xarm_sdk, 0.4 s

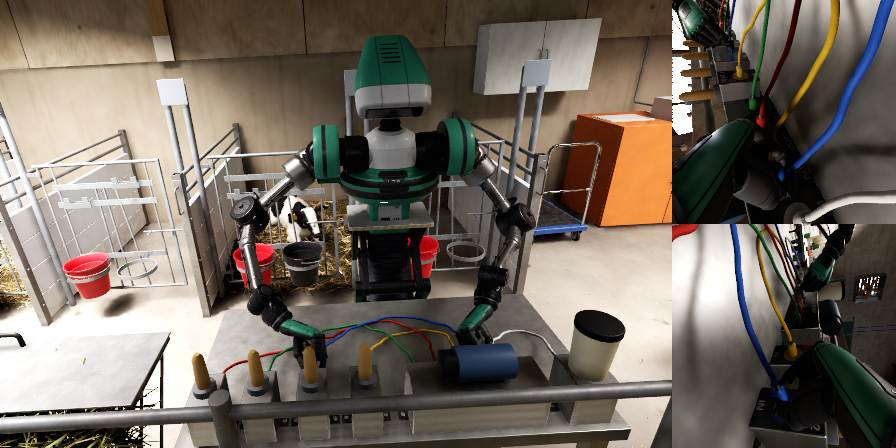R 536 -253 55, 66 14 -74, -5 99 14, 5, tips 16 33 124, 15 60 126, 7 45 62, -10 43 56, -22 42 51. L 530 156 52, 72 20 -67, -14 98 14, 6, tips 9 -30 124, 16 -56 125, 7 -46 63, -10 -43 56, -22 -42 51. Base. Camera 1268 -178 771, -91 -1 -41, 2 100 -5
right.set_servo_cartesian([536.0, -252.7, 55.4, 169.3, 41.3, 175.8])
right.set_gripper_position(41)
right.move_thumb(16.3, 32.6, 124.3)
right.move_index(15.5, 60.0, 125.6)
right.move_middle(6.9, 44.6, 62.5)
right.move_ring(-10.3, 43.3, 55.8)
right.move_little(-22.0, 41.7, 50.9)
left.set_servo_cartesian([529.8, 155.7, 51.7, 167.9, 46.9, 179.1])
left.set_gripper_position(53)
left.move_thumb(8.5, -29.9, 123.7)
left.move_index(16.1, -56.3, 125.3)
left.move_middle(6.9, -45.5, 62.7)
left.move_ring(-10.4, -43.4, 55.7)
left.move_little(-22.0, -41.6, 50.6)
base.move(0.0, 0.0, 0.0)

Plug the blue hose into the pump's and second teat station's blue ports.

right.set_servo_cartesian([548.2, -252.3, 54.5, 169.3, 40.9, 176.0])
right.set_gripper_position(0)
right.move_thumb(17.1, 46.4, 120.1)
right.move_index(17.5, 45.9, 120.6)
right.move_middle(6.9, 44.7, 62.5)
right.move_ring(-10.4, 43.6, 55.6)
right.move_little(-21.4, 41.3, 51.4)
left.set_servo_cartesian([542.1, 156.0, 51.1, 167.9, 47.6, 179.8])
left.set_gripper_position(0)
left.move_thumb(11.5, -43.6, 119.9)
left.move_index(18.1, -42.8, 119.8)
left.move_middle(6.9, -45.5, 62.9)
left.move_ring(-10.5, -43.7, 55.6)
left.move_little(-21.6, -41.6, 50.5)
base.move(0.2, 0.1, 0.0)
